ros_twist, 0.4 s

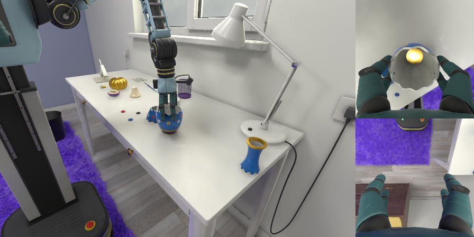R 552 25 366, 0 0 -100, 0 100 0, 112, tips 19 -66 131, 19 66 131, -19 66 131, -19 -66 131. L 331 471 88, 4 6 -100, 73 -68 -1, 85, tips 19 49 131, 19 -51 132, -19 -53 132, -19 51 132. Camera 817 102 371, -68 57 -46, 64 77 2

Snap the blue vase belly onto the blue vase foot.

right_twist: {linear: {x: 0.002, y: 0.003, z: -0.001}, angular: {x: 0.00, y: 0.00, z: 0.00}}
right_gripper: {position: 0.112}
right_thumb: {thumb_x: 0.000, thumb_y: 0.000, thumb_z: 0.000}
right_index: {index_x: 0.000, index_y: 0.000, index_z: 0.000}
right_middle: {middle_x: 0.000, middle_y: 0.000, middle_z: 0.000}
right_ring: {ring_x: 0.000, ring_y: 0.000, ring_z: 0.000}
left_twist: {linear: {x: 0.002, y: 0.001, z: 0.033}, angular: {x: 0.00, y: 0.00, z: 0.00}}
left_gripper: {position: 0.069}
left_thumb: {thumb_x: 0.000, thumb_y: 0.000, thumb_z: 0.000}
left_index: {index_x: 0.000, index_y: 0.000, index_z: 0.000}
left_middle: {middle_x: 0.000, middle_y: 0.000, middle_z: 0.000}
left_ring: {ring_x: 0.000, ring_y: 0.000, ring_z: 0.000}
